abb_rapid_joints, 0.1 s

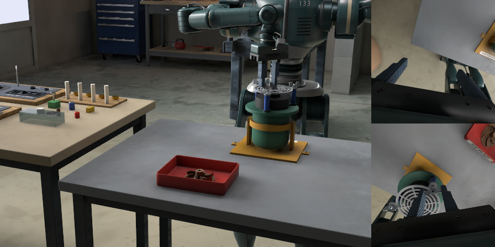R joints 90 17 -83 88 -90 97 31, 468 -25 246, 0 0 -100, 64 -77 0, 35. L joints 18 110 -7 128 113 -88 33, 299 373 310, 0 0 -100, 0 -100 0, 110. Torso joints 421. Base. Camera 2080 114 599, -93 -23 -29, -24 97 0
T_ROB_R: MoveAbsJ [90.0,16.8,-83.2,87.8,-90.2,97.0,31.5], vmax, fine, tool0;
T_ROB_R: g_MoveTo 34.7;
T_ROB_L: MoveAbsJ [17.9,110.3,-6.6,127.8,112.6,-87.5,33.1], vmax, fine, tool0;
T_ROB_L: g_MoveTo 110.0;
Set_torso [421.3];
Set_base [0.0,0.0,0.0];

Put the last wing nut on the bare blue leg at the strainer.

T_ROB_R: MoveAbsJ [89.8,16.7,-83.3,87.5,-90.4,96.8,31.3], vmax, fine, tool0;
T_ROB_R: g_MoveTo 0.2;
Set_base [0.1,0.0,0.0];
